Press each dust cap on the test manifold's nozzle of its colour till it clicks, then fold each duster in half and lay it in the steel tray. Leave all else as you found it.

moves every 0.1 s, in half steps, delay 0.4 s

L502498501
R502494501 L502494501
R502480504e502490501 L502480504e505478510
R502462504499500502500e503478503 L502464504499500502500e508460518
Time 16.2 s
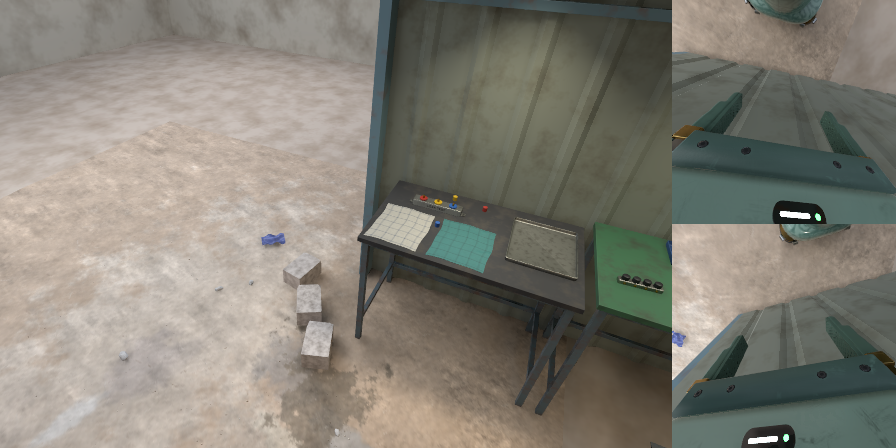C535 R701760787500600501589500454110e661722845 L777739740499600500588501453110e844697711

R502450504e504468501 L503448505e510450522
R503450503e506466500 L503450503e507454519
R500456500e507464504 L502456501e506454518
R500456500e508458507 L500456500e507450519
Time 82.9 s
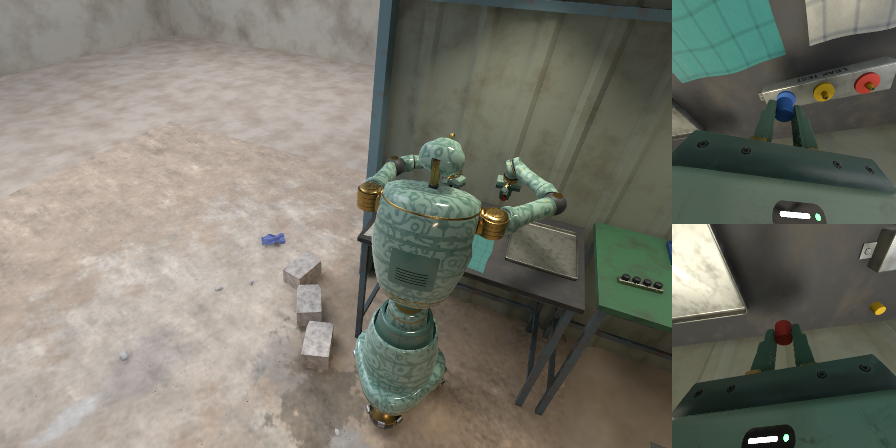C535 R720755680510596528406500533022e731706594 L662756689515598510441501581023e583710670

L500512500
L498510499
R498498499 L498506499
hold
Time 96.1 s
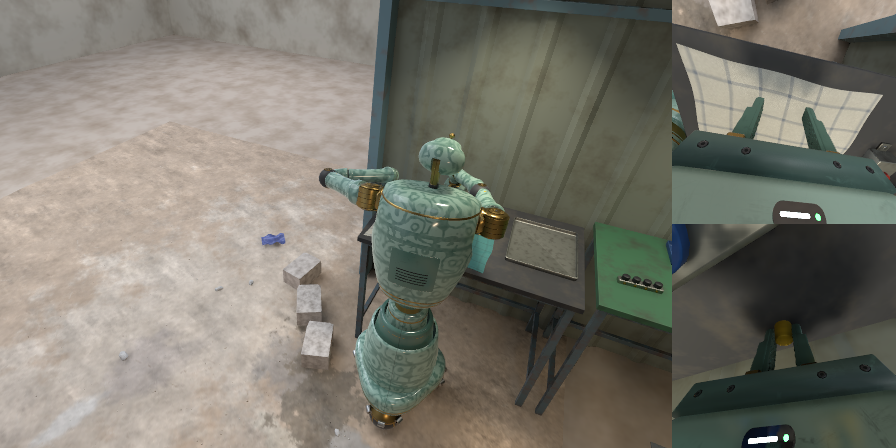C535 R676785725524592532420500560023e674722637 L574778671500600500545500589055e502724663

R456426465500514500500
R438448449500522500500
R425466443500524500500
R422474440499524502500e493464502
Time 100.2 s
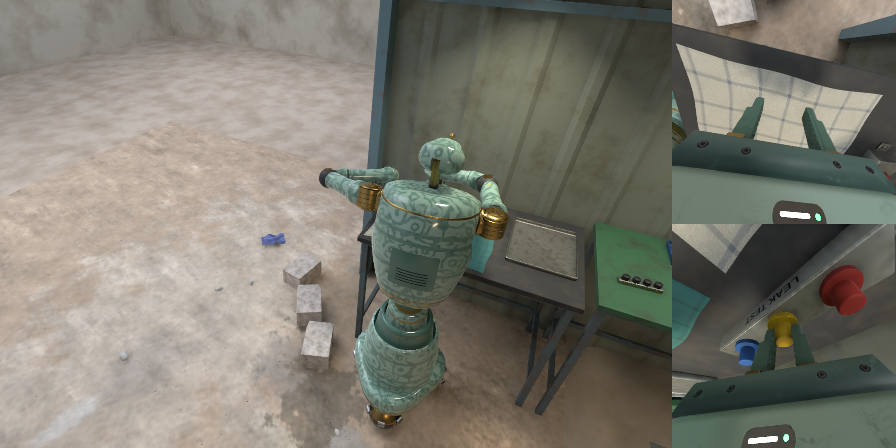C535 R648776702532592523441500581023e678712637 L574777671500600500545500589055e502724663

R500490500
R500474500
R495458490502504501500
R487448478502512504500
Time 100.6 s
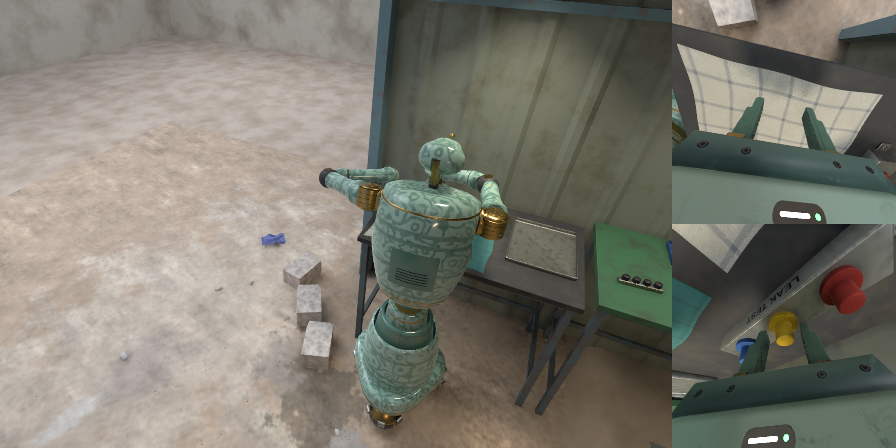C535 R648776702531592523441500581044e678712637 L574777671500600500545500589055e502724663

R477456462499522507503
R469476450498530511500
R465494440498534514500
R464502437498536514500e514514496
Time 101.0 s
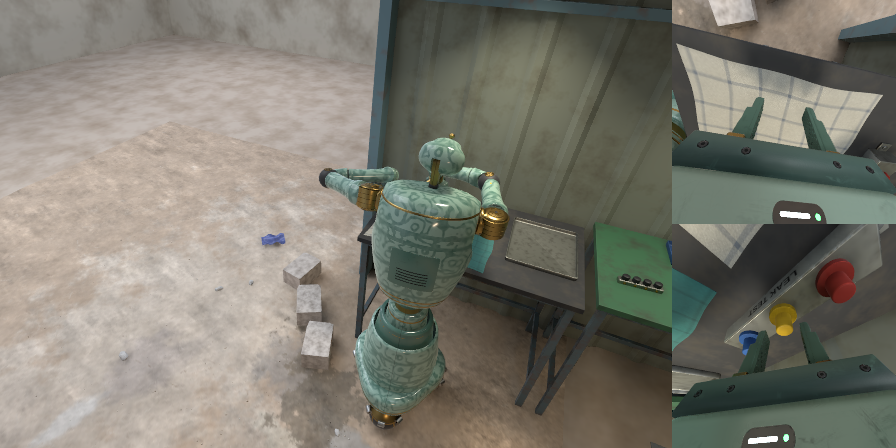C535 R647769700531592522444499583044e680707637 L574777671500600500545500589055e502724663

R463502436498538514500
R461502435498538514500
R461500438498536514504
R461502438498536517500
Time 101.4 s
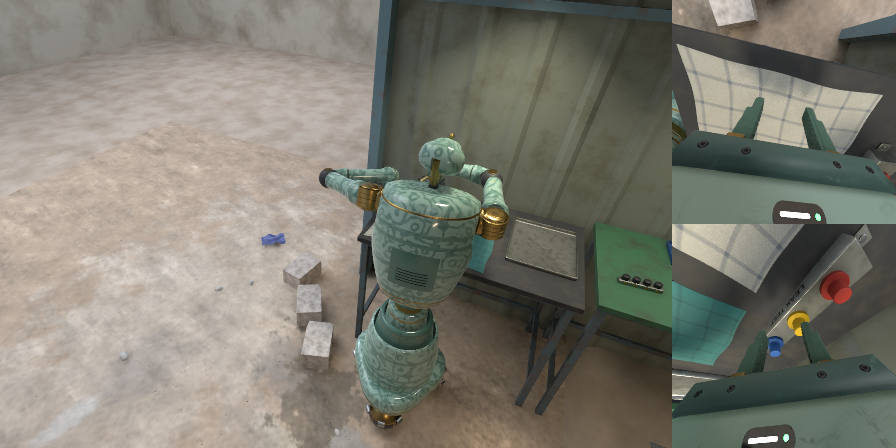C535 R640766689527595515464496593047e682706636 L574778671500600500545500589055e502724663

R461502438498536517504
R461502438498536514500
R460500436498536514500e504536495
R460500436498538514500e504538495
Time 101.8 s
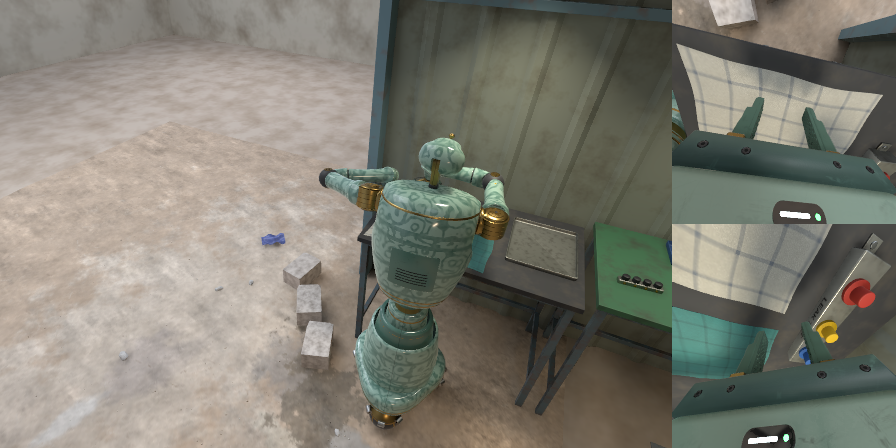C535 R632766676520598508491494599051e684710635 L574777671500600500545500589055e502724663

R463502439498538514503e504534495
R463506442497536516500e502532494
R465516449498532514500e501536493
R470534455498528511500e501536493
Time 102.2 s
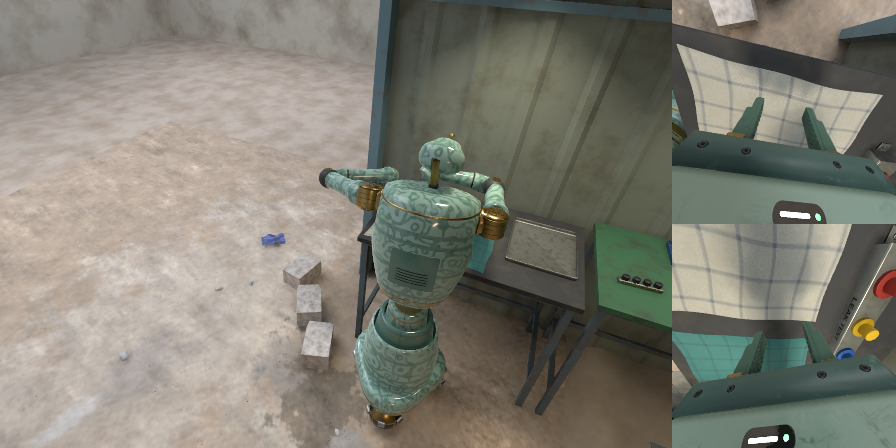C535 R624766663511599503518495598052e685716635 L574777671500600500545500589055e502724663

R479546466499518507500e501532493
R489546482
R497534492
R498520499
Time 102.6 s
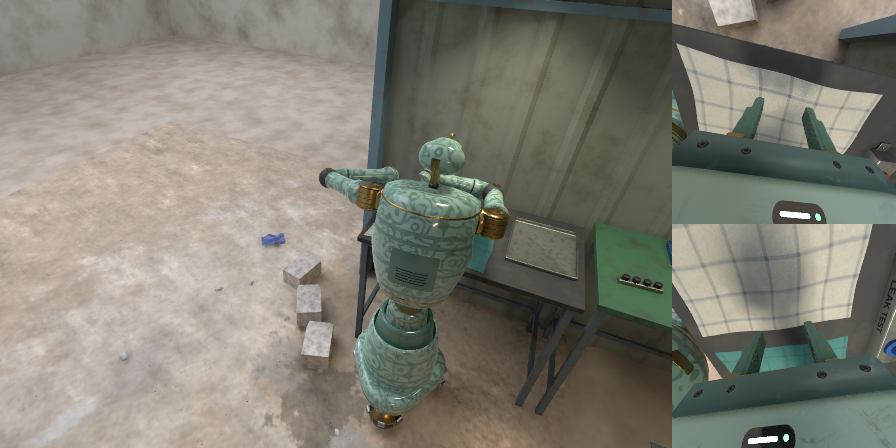C535 R617770652502600500541499591055e685723633 L574777671500600500545500589055e502724663

R500510500
hold
R501502498
hold
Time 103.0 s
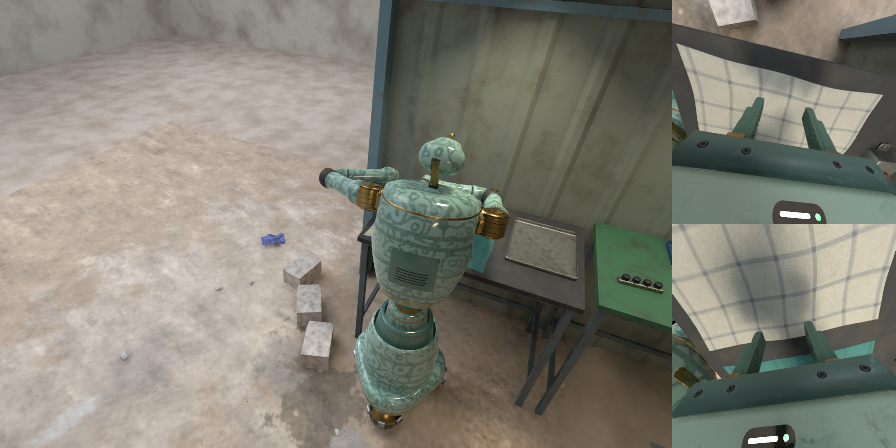C535 R616777650500600500544500590055e685728632 L574777671500600500545500589055e502724663

hold
hold
R500510500500502500500 L500510503
R500522500500504500500 L500522506500502500500
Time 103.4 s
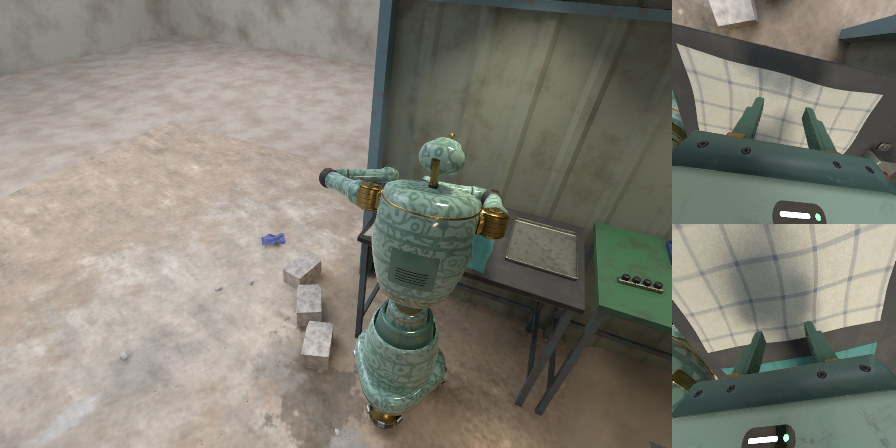C535 R616778650500600500544500590055e686728632 L574777671500600500545500589055e502724663

R498534499e500514497 L501534508
R498540499500504500500e501510498 L499540510500502500500
R501538498 L499538507
R501530498 L499530502
R500524500 L500524500
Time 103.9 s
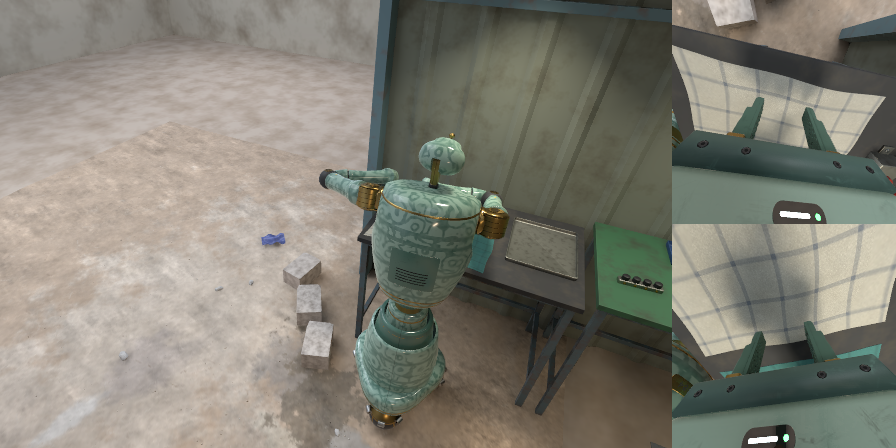C535 R616782650500600500545500589055e685730632 L574782672500600500546500589055e502726663

R498520499 L501520498
R498516499 L500512500
hold
hold
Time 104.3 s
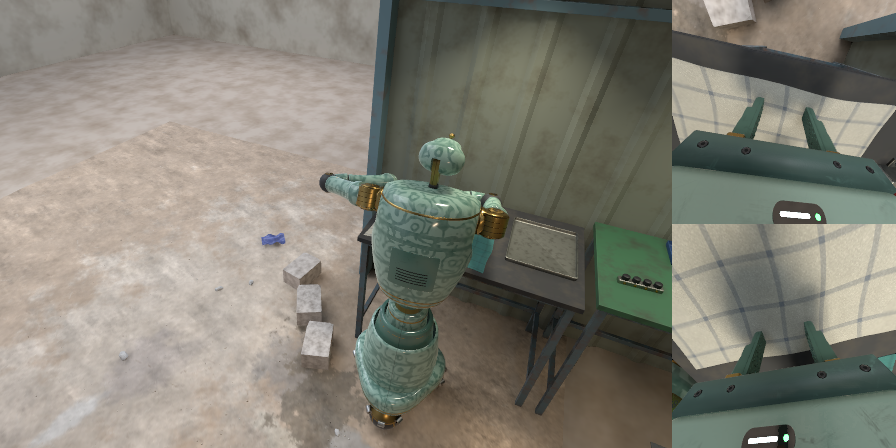C535 R616788650500600500546500589055e685732631 L574789673500600500546500589055e502730662

R500514500500500500490 L500510500498502499490
R500512500500500500490 L500510500498502499490
R498512499500500500490 L498510499500500500490
R500512497500500500490 L498512499500500500490
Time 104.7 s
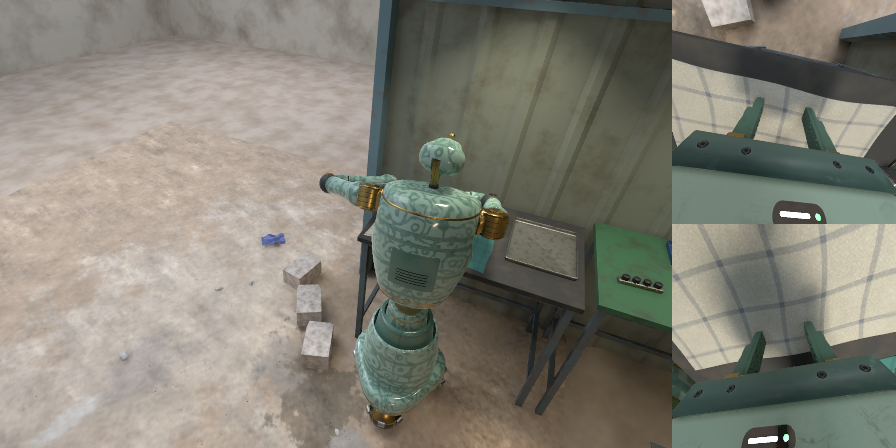C535 R616788650500600499546501589055e685732631 L574789673500600500546500589054e502730662

R500512500500500500490 L500510500500500500490
R502510501500500500490 L500510503500500500490
R502510501500500500490 L500508503500500500490
R502508501500500500490 L499506502498500499490
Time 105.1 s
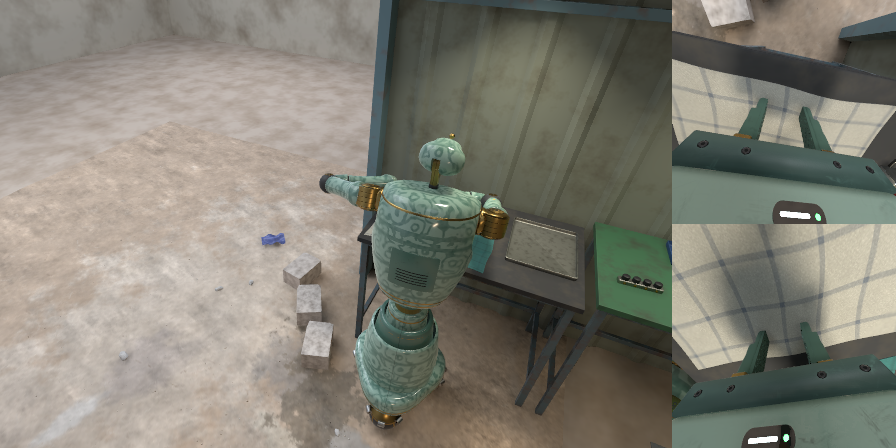C535 R615788650500600499546501589038e685733631 L574789673500600501546499589038e502730662

R502506501500500500490 L500506500498500499490
R502506501500500500490 L500504500500500500490
R501506498500500500490 L498504499500500500490
R501506498500500500494 L498504499500500500494
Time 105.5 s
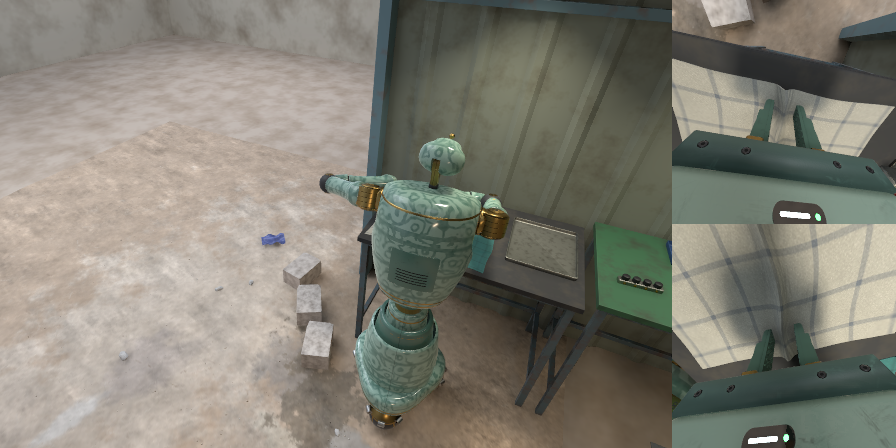C535 R615788650499600499546501589021e685733631 L574789673500600500546500589021e502730662

R501506498500500500495 L498504499500500500495
hold
hold
R502492501 L500490500
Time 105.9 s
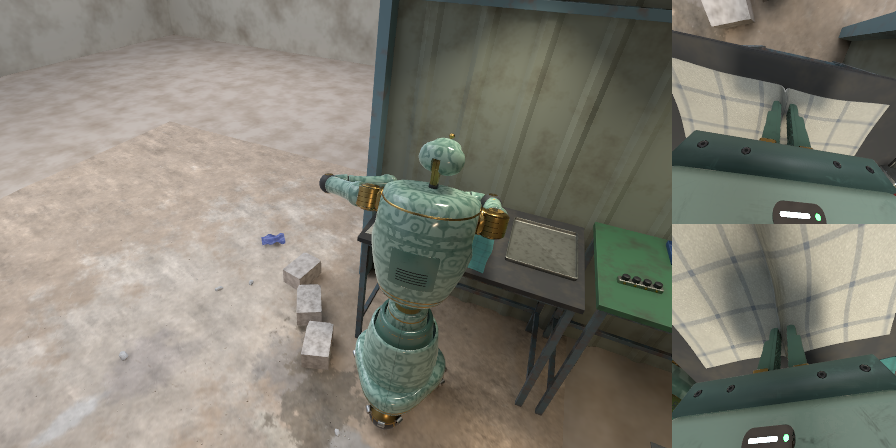C535 R615788650499600499546501589005e686733631 L574789673500600500546500589003e502730662

R502476501 L500472500
R500444500 L499442502
R501418498 L498418499
R501404498 L498404499
R501400498 L497400500
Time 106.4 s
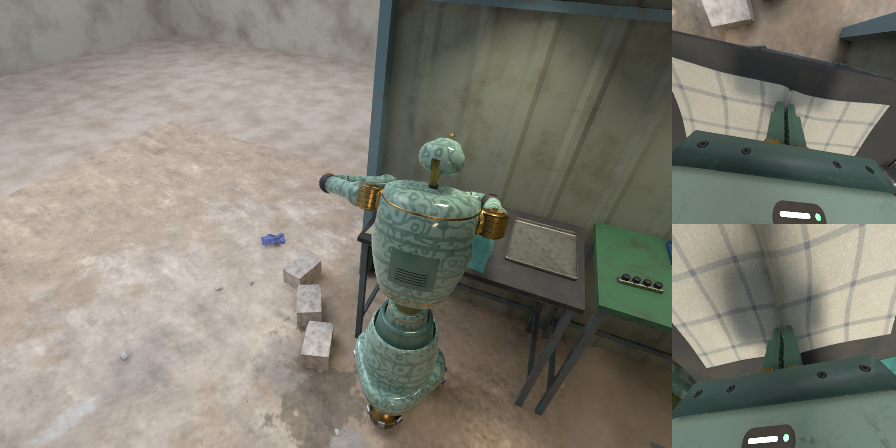C535 R616787650499600499546501589003e686731631 L574787673500600500546500589003e502729662

R500400497e496440510 L499400502
R500400497e493442508 L499400502
R500402497 L500404500
R501408498 L498410499
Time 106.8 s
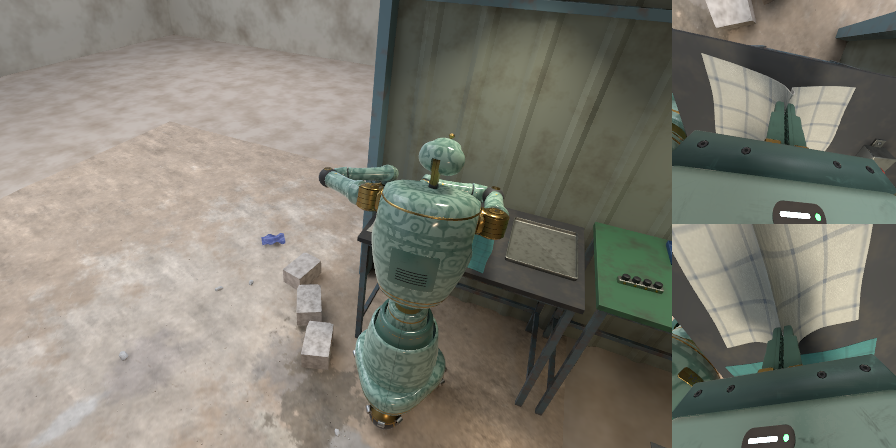C535 R616771650499600500546501589003e686719634 L574770673501600501546499589003e501719664

R501430498 L498430499
R500456500 L499454502
R501480498 L499478502
hold
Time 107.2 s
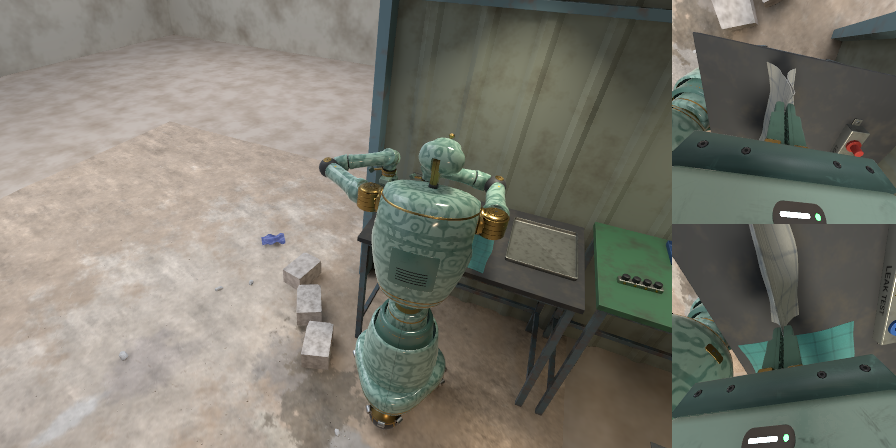C535 R616750650499600500546501589003e686707635 L574750674501600500547499588003e502707666

hold
hold
hold
hold
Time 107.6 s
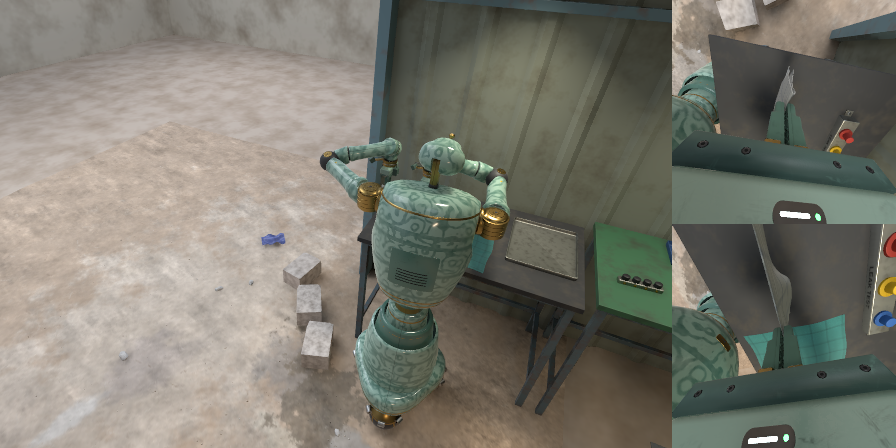C535 R616742650499600499546501589003e685702635 L574742674501600500547499588003e503703666

hold
hold
hold
hold
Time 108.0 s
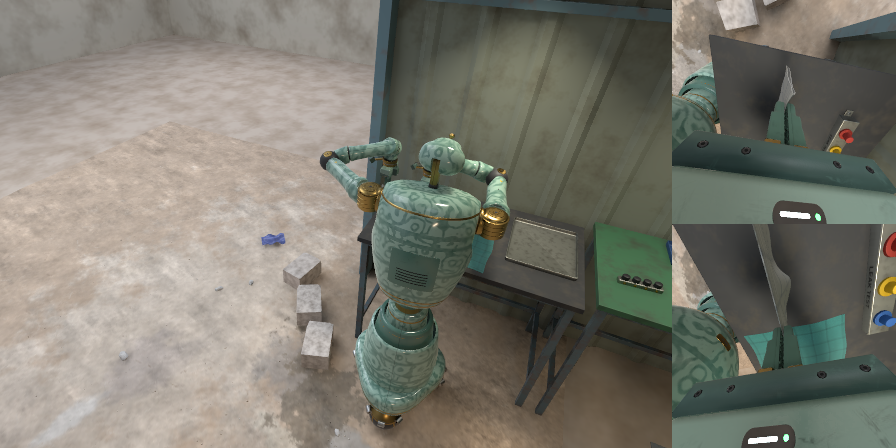C535 R616742650499600499546501589003e685702635 L574742674501600500547499588003e503703666

B499495497
B497487492
B495476485
B493465479
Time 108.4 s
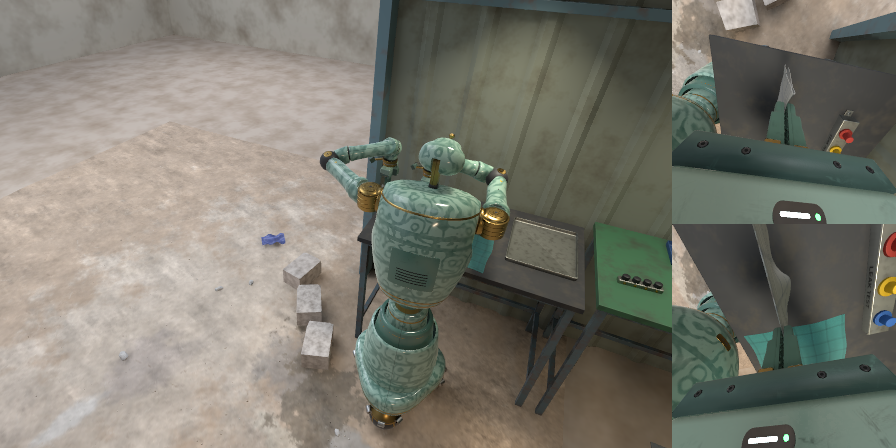C535 R616742650499600499546501589003e685702635 L574742674501600500547499588003e503703666

B491456474
B489450470
B488445466
B487440464
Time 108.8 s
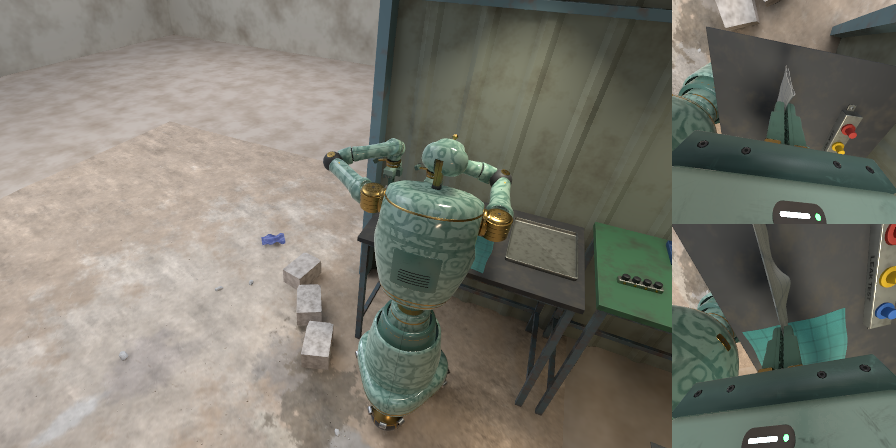C535 R624742646500600499549501587003e696702627 L583742671501600500549499587003e515703665

R503500497 B487439463
B487439463
B487442465
B488447468
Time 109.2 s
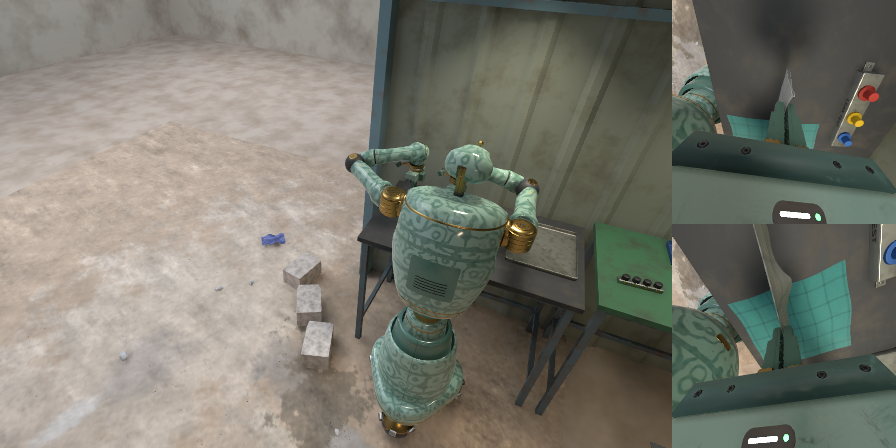C535 R650742631500600499556501583003e721702604 L611742660501600500557499582003e544703659

B490453471
B492461476
B494470482
B496480488
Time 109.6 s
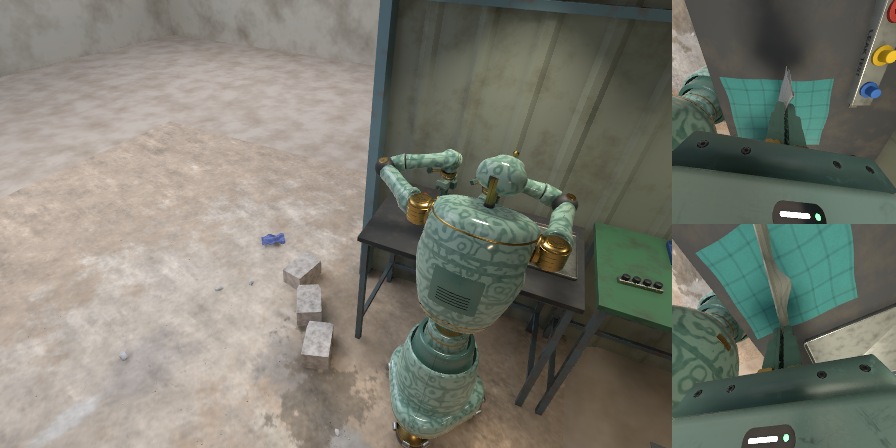C535 R679742611499600500565501576003e746702578 L643742643501600500565500576003e575703651

hold
hold
hold
hold
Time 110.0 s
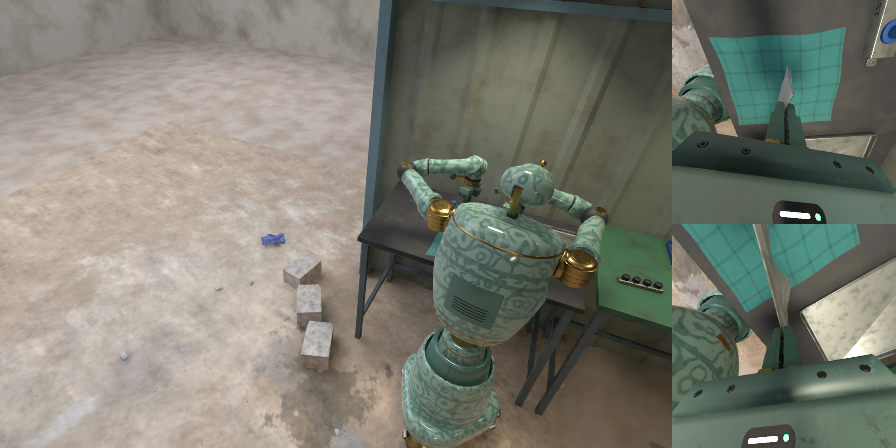C535 R696742597499600500569501572003e758702562 L662741632501600500570500572003e592703644

hold
hold
hold
L498500499
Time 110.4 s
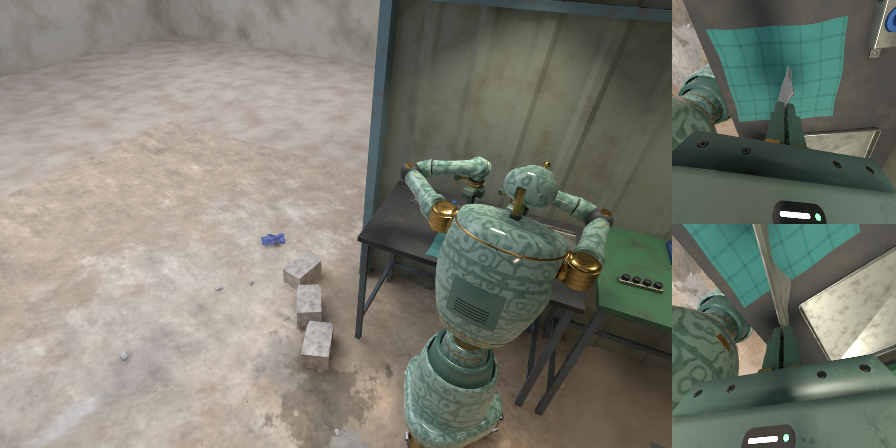C535 R696742597499600499570501572003e758702562 L663742632501600500570500571003e593703644

hold
hold
hold
hold
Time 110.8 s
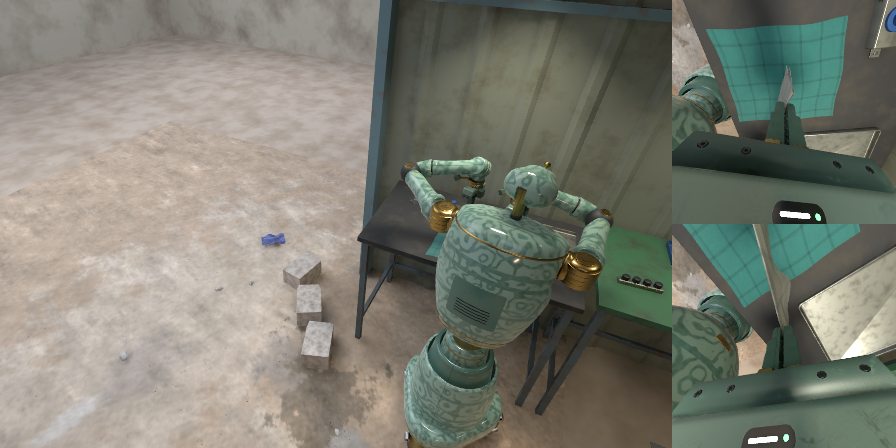C535 R696742596499600500570501572003e759702562 L663742631501600500570500571003e593703644

L500498500
hold
R506498502 L505498504
R519498509503498497500 L516500509503498497500
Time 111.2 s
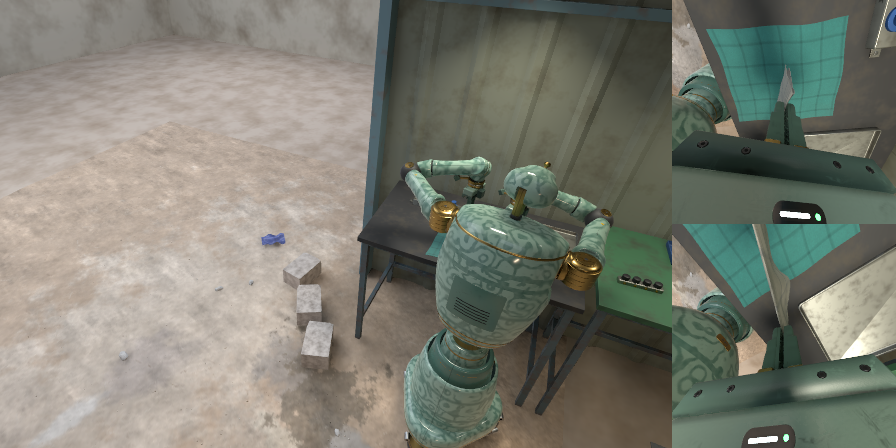C535 R696742596499600500570501572003e759702562 L663742631501600500570500571003e593703644

R541498520507496495500 L534500516507496495500
R568500535509492492500 L557500526511494494500
R588502545511492491500 L575498536512492492500
R597502550513490491500 L584498541513490491500
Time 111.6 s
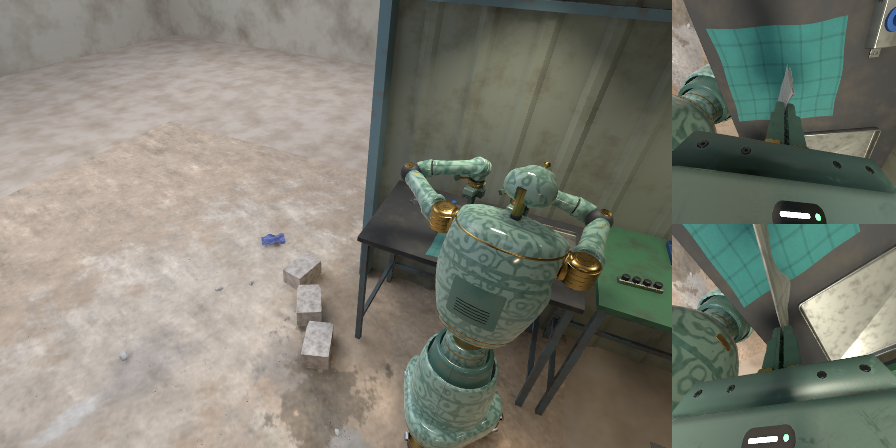C535 R697742597499600500570501572003e759702561 L664741632501600500570499571003e594703645

R600500552513490491500 L588496542515490489500
R601500551515490489500e531500471 L587496541515490489500
R601500551513490488500 L587496541515490489500
R601500551513490488500 L587498541516490490500
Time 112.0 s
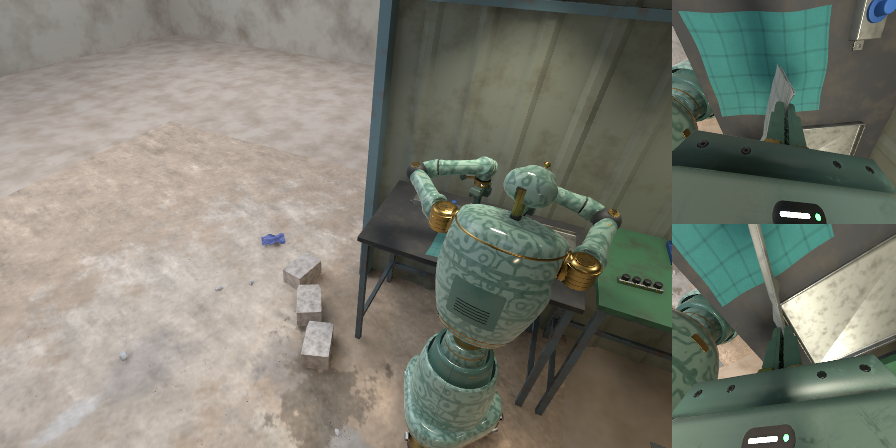C535 R711742604504600507566492575003e766699556 L676742638505600507566491574003e605703647

R600498552515490489500 L588498542518490489500
R601498551515490489500 L588498542516490487500
R601500551513490488500 L588496542516490487500e571520488
R602498554513492488500 L587498541515490489500
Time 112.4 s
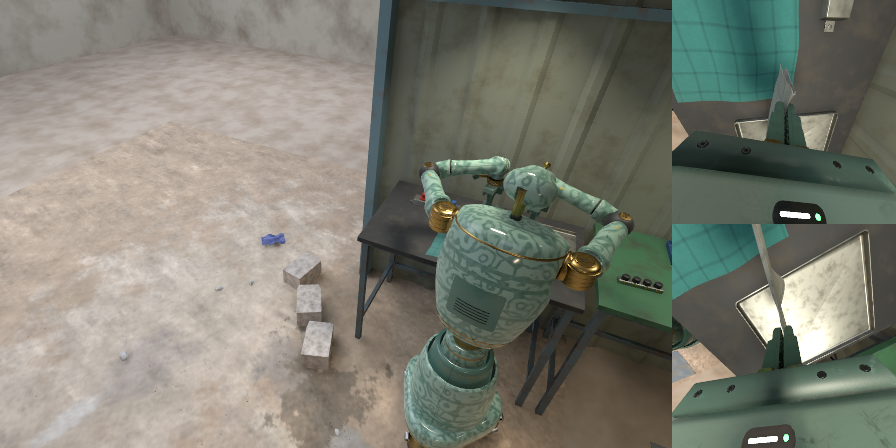C535 R731743616510598516559481578003e771699550 L694741646511598516560480578003e620705648

R600498552515492489500 L585498542516490490500
R601500551515490489500 L585498542518490489500
R601498551513490488500e502522501 L588498542516490487500
R600496552515490486500 L588498542516490487500
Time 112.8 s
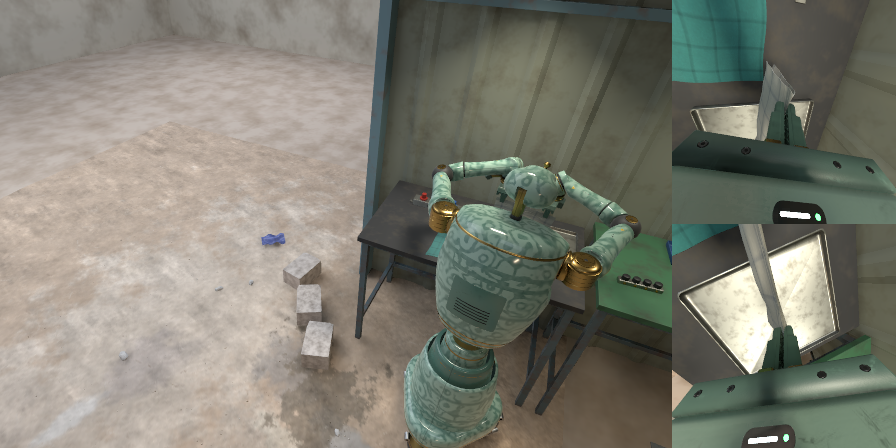C535 R751743627515595527552470580003e774699547 L712741654517595527552468579003e635708645

R600498552515492486500 L588498542518490489500
R601498551515492489500 L587498541518490489500
R597502550515490489500 L584502538515490489500
R590512546513490488500 L578514536515490489500
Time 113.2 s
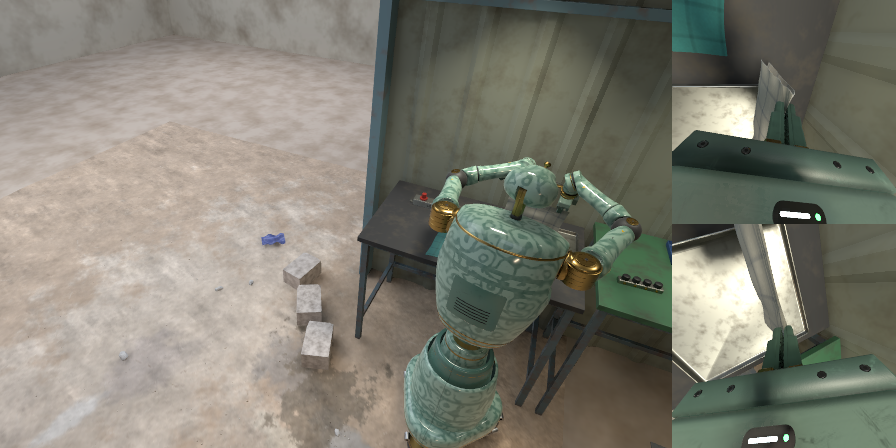C535 R771742638519591537544459580003e774703547 L730742662521591537544458579003e650710640

R567532529509494489500 L557534526512492492500
R531558503 L523556504
R503572479500500497500 L496570480501500498500
R484570457497500500500 L479570460497500503500
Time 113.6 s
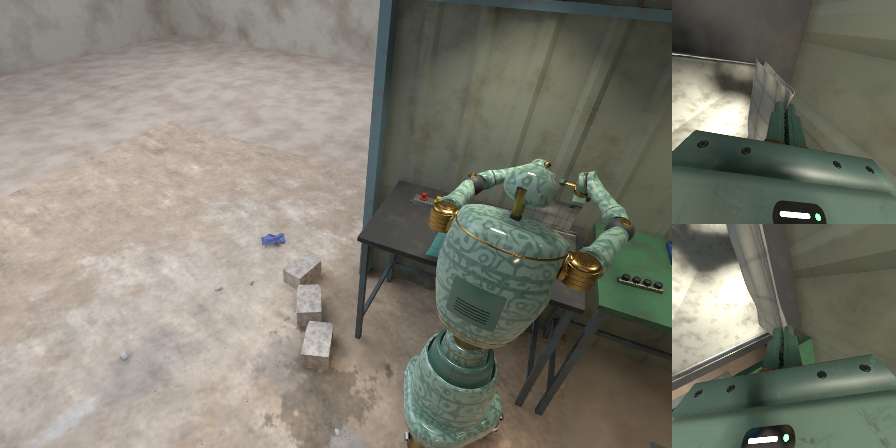C535 R791743649521586547535448578003e770706552 L748743670524585547535448578003e667709629

R479562445493500502500 L471564448495500503500
R476562439493500502500 L469562441493500505500e467536519
R473562440492502503500 L468562443493500505500
R474564438492502503500 L468564443493498505500
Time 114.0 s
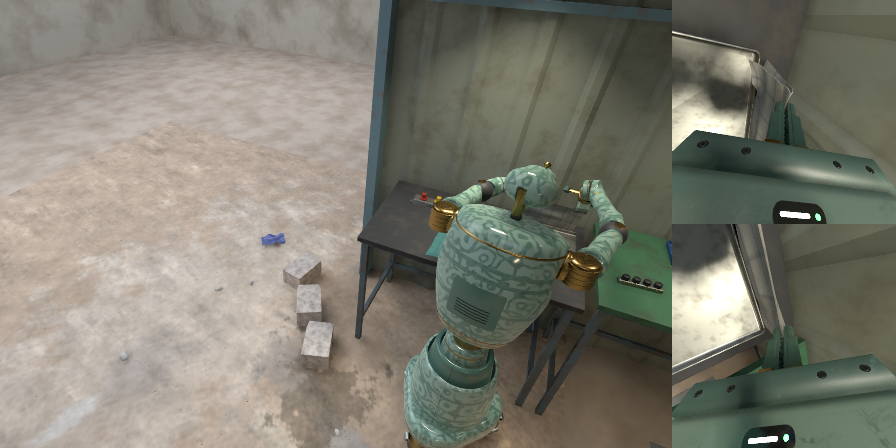C535 R796755649522584549532446578003e773713549 L753755669525583550533445577003e667717628

R476562439492500503500 L469564441492498503500
R476562439492500503500 L468562443490500505500
R474560441492500503500 L469560444492500506500
R476556445493500502500 L471556448493500505500
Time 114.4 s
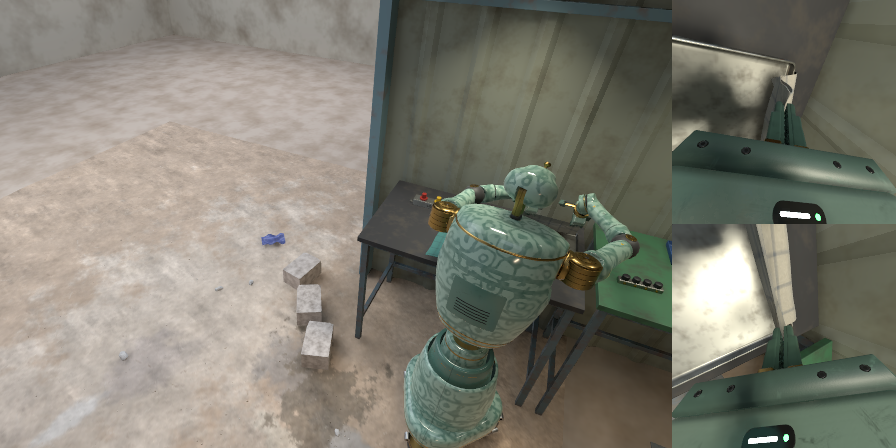C535 R790767637521587545534450580003e780719539 L747767657523586546534449579003e661724631

R481546452493500502500 L474544456495500503500
R487530463 L481528467
R491516474 L484518478
hold
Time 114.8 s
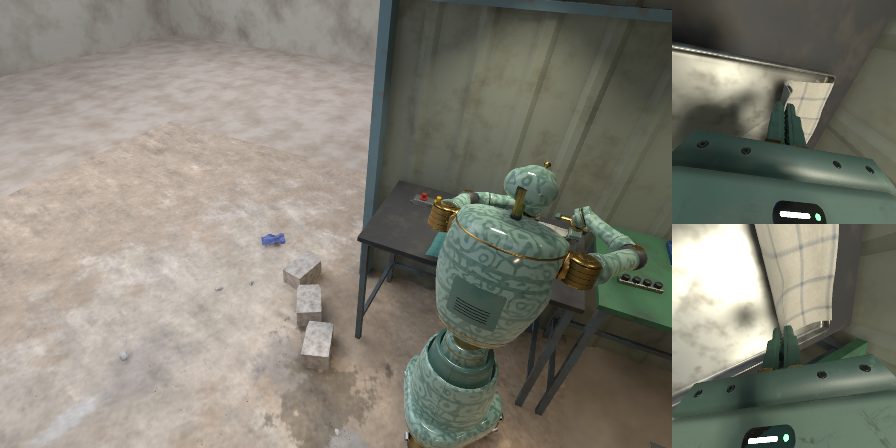C535 R785780625518589541535455582003e783724530 L742780646521589541535454582003e657732632

R500502494 L494502498
hold
hold
R503498497498502499510 L496498502502498501510
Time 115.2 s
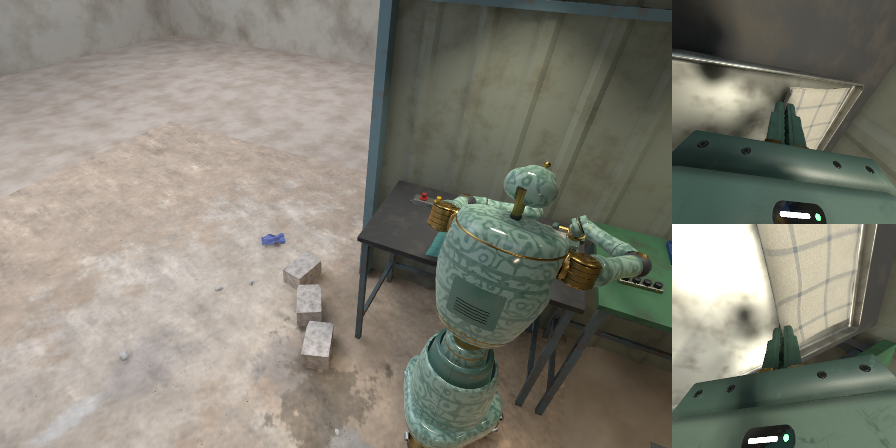C535 R782785619517590539535457583003e784726527 L739785639520590539536456582003e656735632

R503496497500502497521 L496494502502498501521
R504492498 L497490503
R498486499500500500505 L498486499500500500505
R497478495e504498493 L498480493
R494472489 L494472489
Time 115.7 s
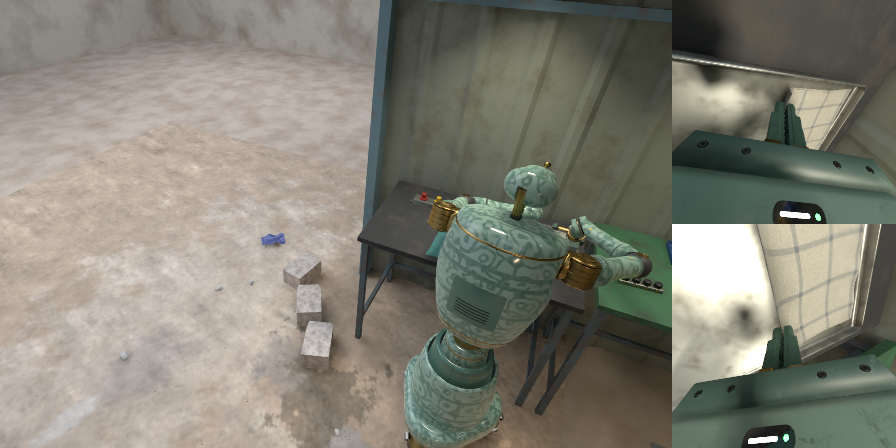C535 R782785619518591539535458583020e784726527 L738785639520590540535456582017e656734632

R489470491 L489468491
R481470497499500502503 L483472496497500500503
R449482501495500503500 L453482499493500505500
R414492502490502505503 L418492500489502506503
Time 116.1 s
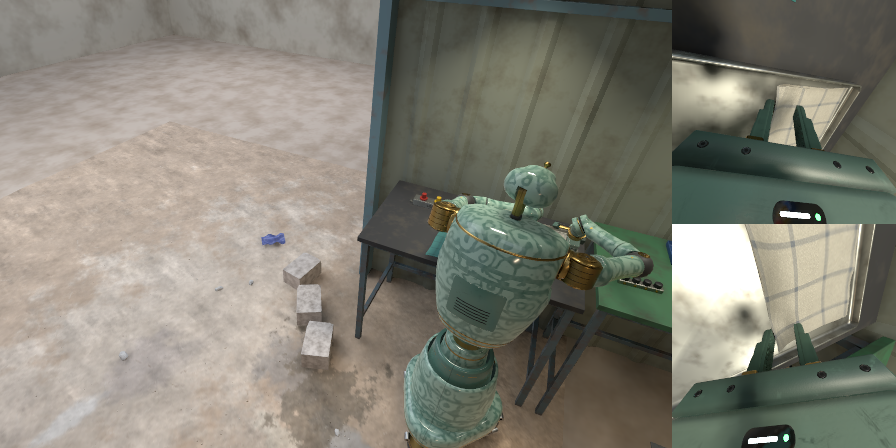C535 R782782618518590539535457583029e785725525 L738782639519590540535456582029e656733633

R392496502488502505500 L395498499486502507500
R388498501486502507504 L388500501486502507504
R388500501486502507500 L389500499485502508500
R388498501486502507503 L388500498487502509503
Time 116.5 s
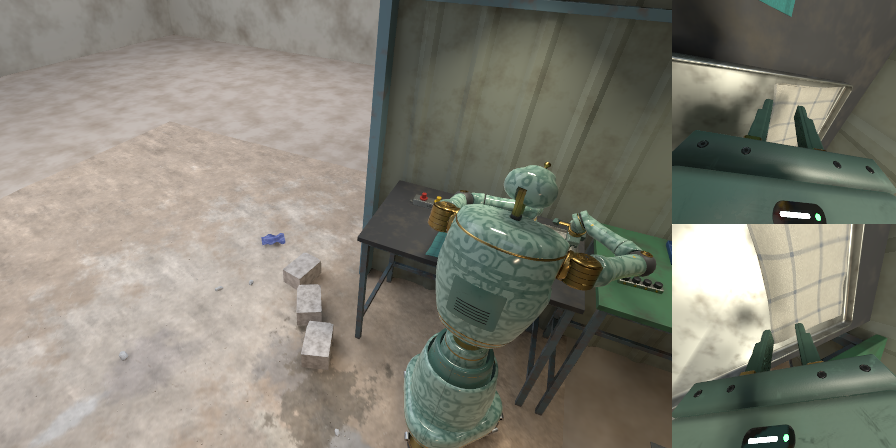C535 R775778617517592536536460584035e784722529 L731777638518591537536459584035e648731637

R387498500486502507500 L388500498487500509500
R387498500488502508503 L388500498485500508504
R387498500488502508500 L388500498484502510500
R389498499486502507504 L388500498484502510503
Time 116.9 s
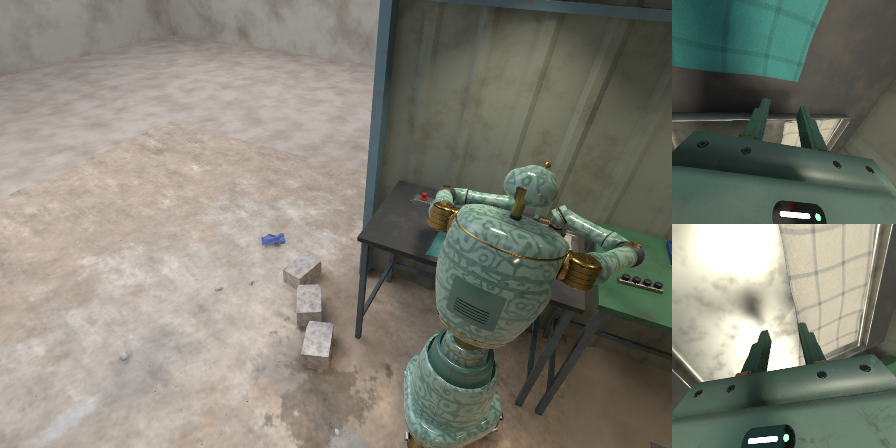C535 R752777618513595527539470587042e778721541 L709777638515595528539468586042e628730644

R389498499486502507500 L388500498485502508500
R388498501488502508503 L388500498485502508503
R387498500488502508500e430512550 L388500498485502508500
R388498498488502508503 L391500498485502508503
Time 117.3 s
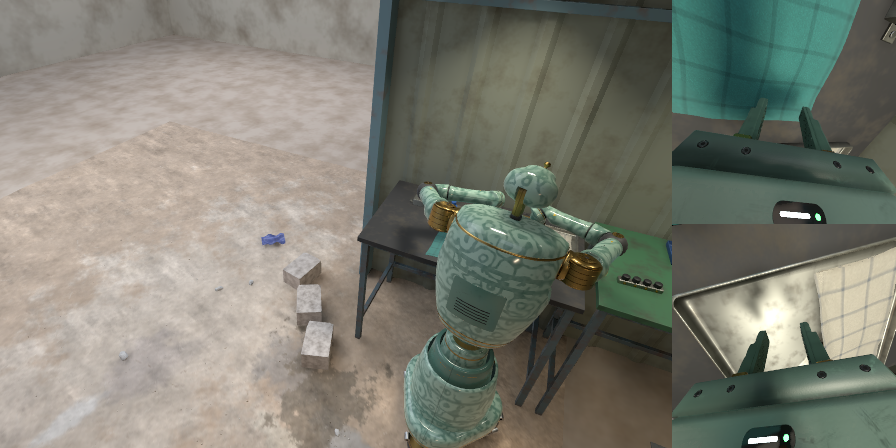C535 R728777617509598518542480589049e768720553 L686777638510598519542479588049e607727645

R392498499488502508500 L393498498487502509500
R398498499489502506500 L399498497488500508500
R423498500490500505500 L423498500490500505500
R450500499495500503500 L450500499492500503500
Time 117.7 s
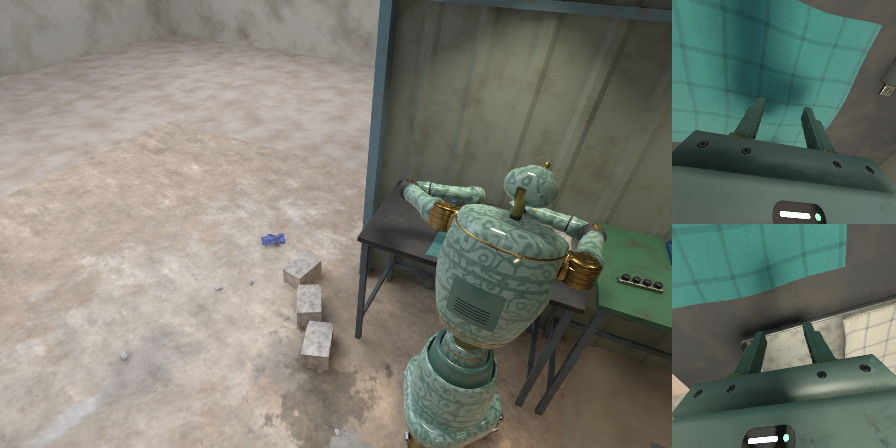C535 R705777617505600508544491589055e754721564 L663777639505599509544490589055e585723640

R477502499 L477502499
R493506499 L493504499
L498504499
R500502500 L500504500
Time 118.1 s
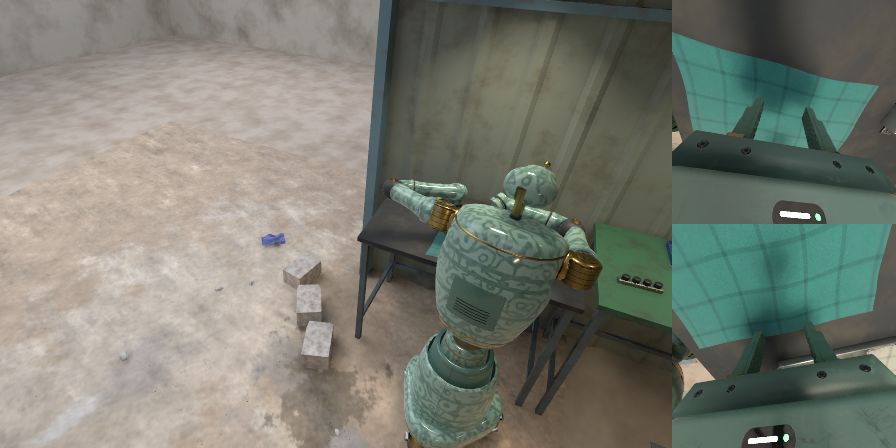C535 R687777617501600500545499589055e741721570 L645777639501600501545498589055e571718633

hold
hold
hold
hold
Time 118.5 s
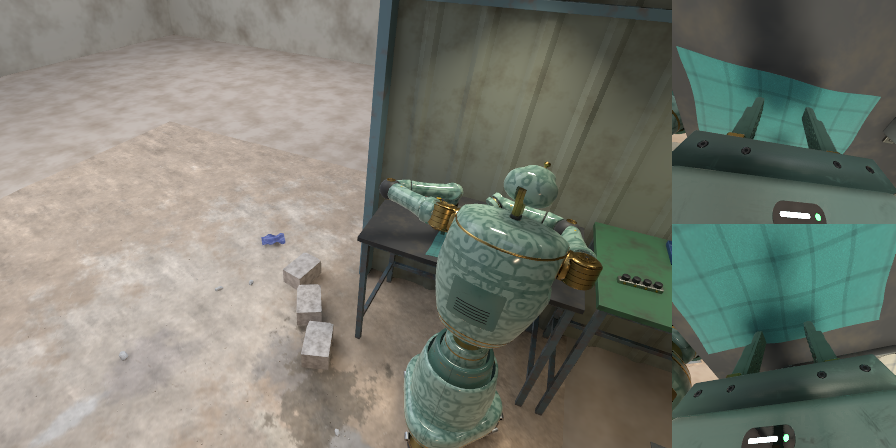C535 R685778617500600500545500589055e740722571 L643778639500600500545500589055e570718633

R500510497 L502510501
R501522496500502500500 L503520503500502500500
R501532496 L503532505
R503536497500502500500 L505538507500502500500
R500536497 L502536504
R500530497 L502530501
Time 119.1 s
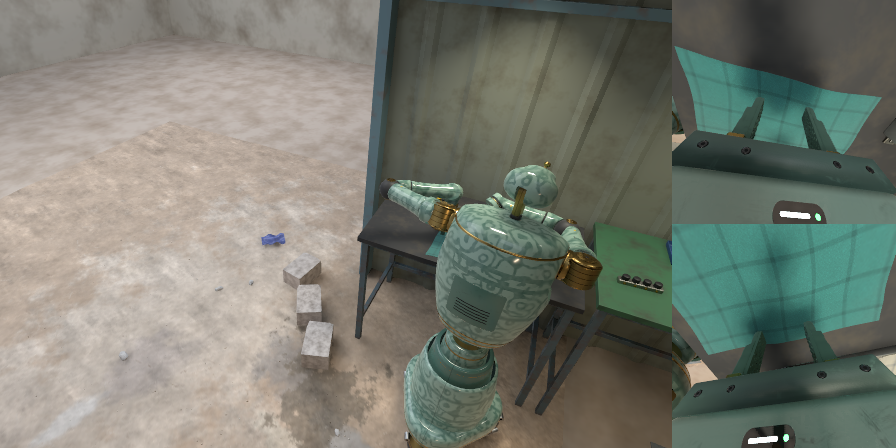C535 R685779617500600500545500589055e740724570 L643779639500600500545500589055e571719633

R500524497 L500524500
R501518498e497518497 L501520498
R500512500 L498512499
L498512499500500500503
